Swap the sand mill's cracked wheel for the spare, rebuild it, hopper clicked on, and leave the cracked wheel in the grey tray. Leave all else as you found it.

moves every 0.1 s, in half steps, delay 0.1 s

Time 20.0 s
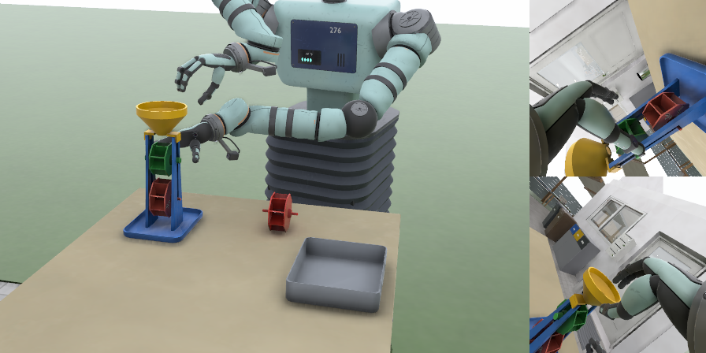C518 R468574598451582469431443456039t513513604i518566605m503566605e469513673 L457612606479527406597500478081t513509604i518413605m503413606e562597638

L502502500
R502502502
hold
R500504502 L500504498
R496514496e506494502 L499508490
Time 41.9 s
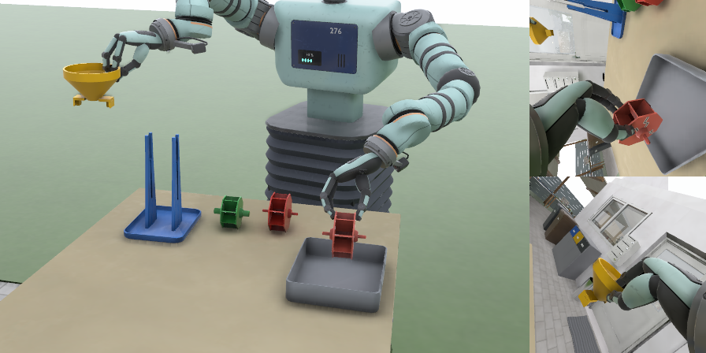C518 R433560570454583469430444455000t512532604i518541605m504543604e465525669 L542614531489580441598500483030t513483604i518441605m503440606e610574611

L494548506494500500500
L498536504t502479495i499514496m500509497
L498526504t501493499i500505499m500503499
L498518504t500501500i500499500m500499500
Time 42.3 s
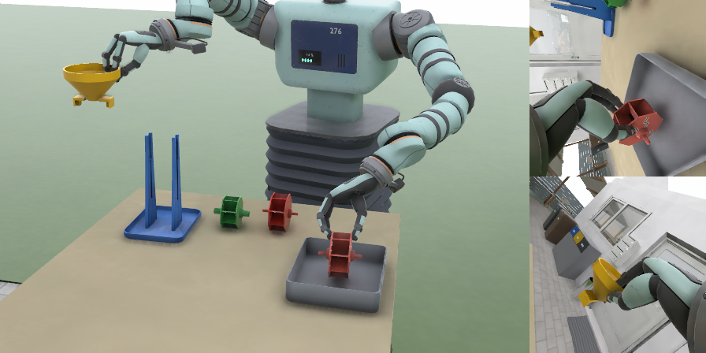C518 R433560570454583469430444455000t512533604i518541605m504543604e465525669 L541624532489578439598500483030t513483604i518441605m503440606e609579613

L498510504t500501500m500498500
L500504504t500501500i500498500m500498500
Rt511547456m501486491 L500502502t500501500i500498500m500498500
Lt500505500i500494500m500494500
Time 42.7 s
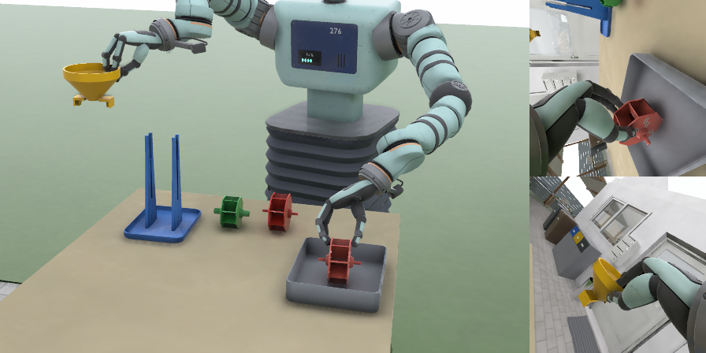C518 R433560570454583469430444455000t512533604i518541605m504543604e465525669 L541627532489578439598500483035t513486605i518439605m503438606e608580613

Lt500509500i500490500m500490500
Lt500507500
Lt500504500m500495499
Lt500501500
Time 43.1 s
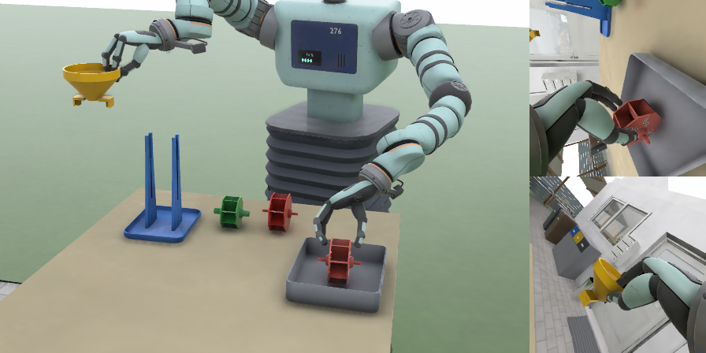C518 R433560570454583469430444455000t513533603i518541605m503543604e465525669 L541627532489578439598500483050t513493605i518430606m503430606e608581613

hold
Lt500499500
L500492504e506482494
L500478508e513474491
L499462514e524470493
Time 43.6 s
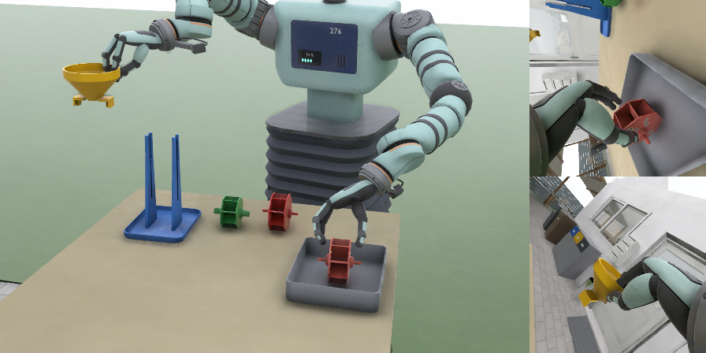C518 R433560570454583469430444455000t513533603i518541605m503543604e465525669 L541626532489578439598500483053t513493605i518428605m503428605e608580613

L497448522e532464494
L494452540e542464495
L490466561e546466499
L483484581502502500500
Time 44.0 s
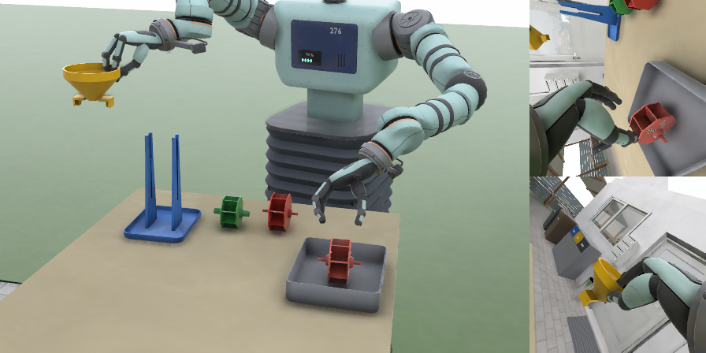C518 R433560570454583469430444455000t513533603i518541605m503543604e465525669 L541616537489578438599500483052t513493605i518428605m503428605e616574612

L478492598
L474496604502502500500
L472498604504504500500
L470502604
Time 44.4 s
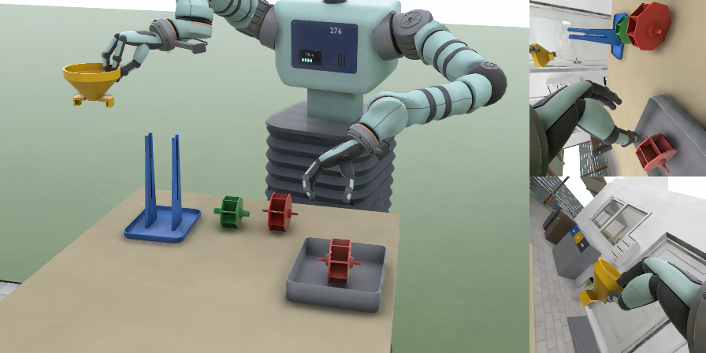C518 R433560570454583469430444455000t513533603i518541605m503543604e465525669 L537613557489578439598500482052t513493605i518428605m503428605e626570614

L466506602504502500500
L458514599504504500500
L454518595504504500500
L451524589
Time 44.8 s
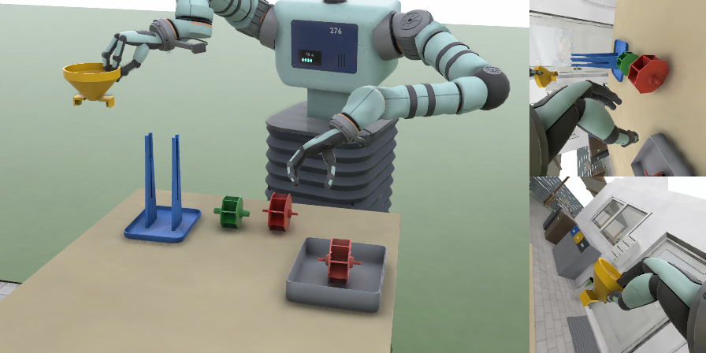C518 R433560570454583469430444455000t513533603i518541605m503543604e465525669 L529614578488580441598500480052t513493605i518428605m503428605e627574615

L453528579504502500500
L460526563504504500500
L472518542
L485510523
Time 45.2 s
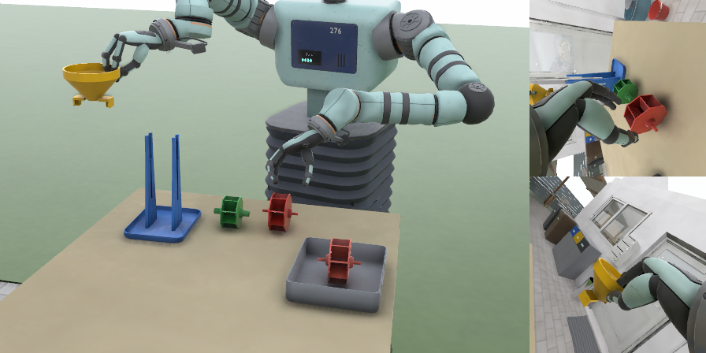C518 R433560570454583469430444455000t513533603i518541605m503543604e465525669 L520620595487582444598500478052t513493605i518428605m503428605e620582617

hold
hold
L500502502
hold
hold
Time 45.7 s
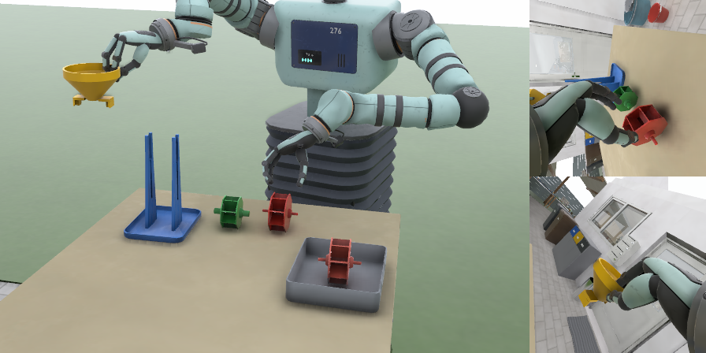C518 R433560570454583469430444455000t513533603i518541605m503543604e465525669 L518621598487582444597500477052t513493605i518428605m503428605e619584617

L500504502
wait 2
L500502500
L498508496
L498516492
